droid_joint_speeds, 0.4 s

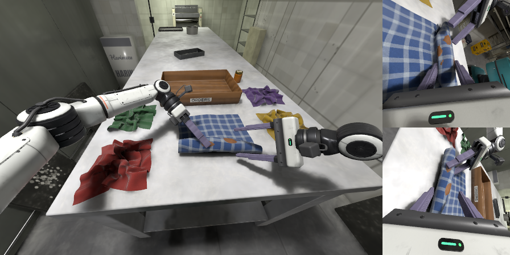R joints 59 83 -70 131 89 -32 -65, 437 -173 73, 47 64 -61, 76 5 65, 79. L joints 82 14 -93 55 142 -82 -38, 460 -54 42, -50 -65 -58, -73 -5 69, 54. Torso joints 399. Base. Head 0 45. Camera 152 0 431, 71 0 -71, 0 -100 0

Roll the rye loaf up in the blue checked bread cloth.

[0.00, 0.00, 0.00, 0.00, -0.02, 0.01, 0.01, 0.41, -0.02, -0.02, 0.01, -0.05, 0.02, -0.03, -0.02, 0.62, 0.000, 0.000, 0.000, 0.000, 0.00, 0.00]
